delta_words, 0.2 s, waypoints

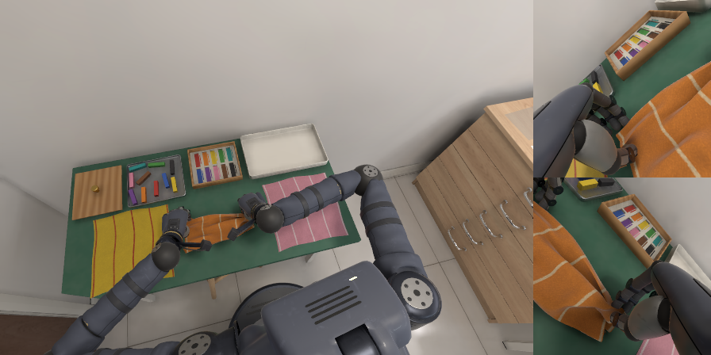R -32 884 331, 0 100 0, -50 0 87, 2, tips 15 38 124, 21 54 126, 4 57 125, -13 50 121, -28 52 109. L -236 904 305, -2 98 22, 11 22 -97, 26, tips 15 -24 124, 21 -63 124, 4 -67 124, -13 -63 122, -28 -65 110. Base. Camera 924, 3 88 47, 100 -3 0

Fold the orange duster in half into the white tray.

R left 1 down 1 away 1 tipaway 0 close 2t500501500i500498499r500501500l500500500 L left 1 down 5 away 3 tipnear 1 close 25t503473491i499512496m500507498r500502500l500502500 B500500500
